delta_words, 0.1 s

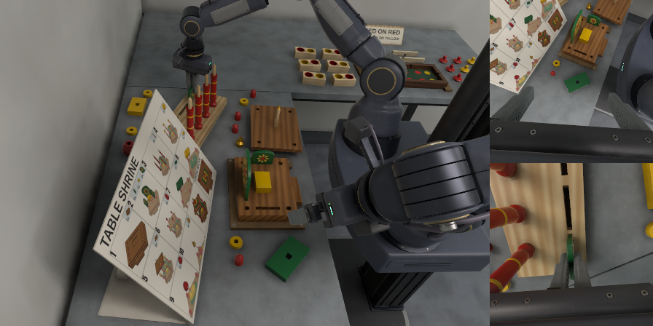R -100 724 1018, 0 100 0, -95 0 30, 7. L 176 462 360, -20 85 48, 93 0 37, 110. Base. Camera 1587, 7 72 69, 100 -10 0

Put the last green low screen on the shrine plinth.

R up 5 tipaway 0 close 7 L right 0 B500500500
